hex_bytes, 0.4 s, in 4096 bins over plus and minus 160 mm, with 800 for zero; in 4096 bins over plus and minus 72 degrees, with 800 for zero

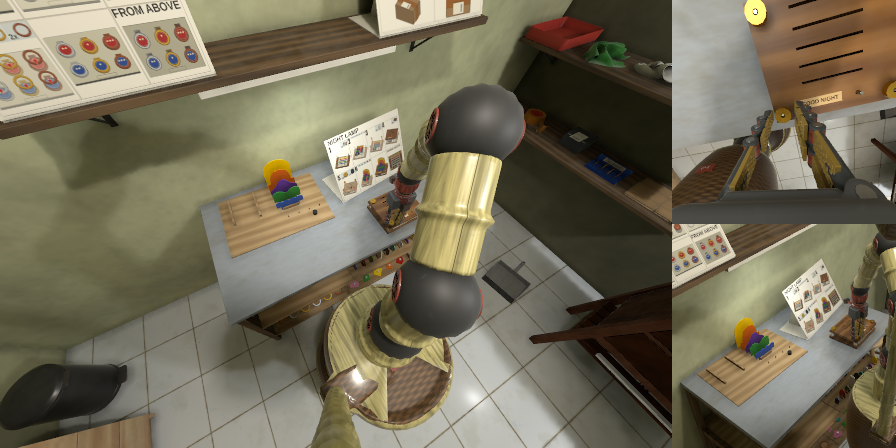R 237 790 515, 0 100 0, 95 0 31, 34. Base. Camera 874, 0 85 53, 100 0 0

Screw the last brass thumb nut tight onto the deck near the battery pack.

80E7FD7F87F5802246BEC800800800
